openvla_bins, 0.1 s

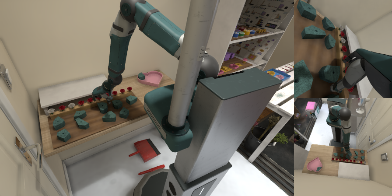R -284 19 1003, -1 62 79, -98 -16 11, 56, tips 15 -1 124, 15 96 125, 6 44 74. Base. Camera 734, 6 -79 -61

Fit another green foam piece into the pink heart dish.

128 129 129 114 140 144 150 128 128 128 128 128 128 128 128 128 128 128 128
